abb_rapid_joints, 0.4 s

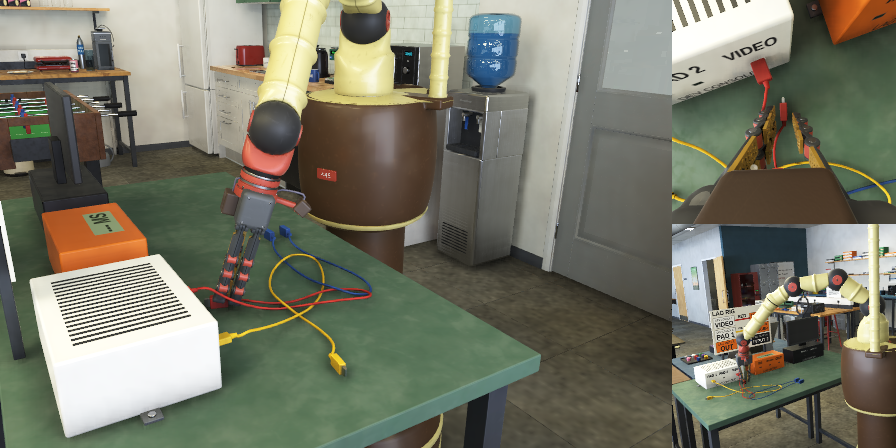R joints -21 50 34 53 -27 37 83, 761 204 35, 23 -20 -95, -65 -76 0, 27. Torso joints 406. Base. Camera 1374 848 457, -77 -54 -33, -57 82 1
MoveAbsJ [-21.2,50.1,34.4,53.0,-27.1,36.6,82.9], vmax, fine, tool0;
g_MoveTo 27.0;
Set_torso [406.4];
Set_base [0.0,0.0,0.0];

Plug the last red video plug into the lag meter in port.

MoveAbsJ [-21.2,50.9,34.5,52.5,-27.3,36.1,83.2], vmax, fine, tool0;
Set_base [0.1,0.0,0.0];
